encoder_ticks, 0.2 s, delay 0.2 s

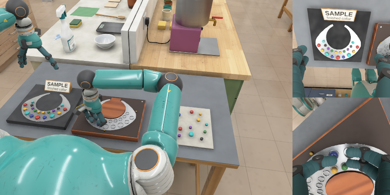R joints 118 35 -72 110 95 -92 44, 384 41 38, 0 0 -100, 54 84 0, 15, tips 0 -16 125, 12 16 131, -12 16 130. L joints 141 84 -88 92 -66 105 -50, 499 304 232, 0 0 -100, 0 -100 0, 126, tips 0 75 145, 12 -74 147, -12 -74 147. Torso joints 372. Base. Camera -206 -265 757, 73 11 -67, 15 -99 0
3395,2447,1227,3297,3132,1006,2546,15,0,-16,125,12,16,131,-12,16,130,3656,3001,1052,3094,1301,3245,1483,126,0,75,145,12,-74,147,-12,-74,147,372,0,0,2048

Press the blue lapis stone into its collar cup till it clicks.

3402,2449,1235,3296,3140,1001,2546,25,0,-24,133,12,19,131,-12,19,130,3658,3001,1052,3093,1301,3247,1484,126,0,75,145,12,-74,147,-12,-74,147,372,0,0,2048
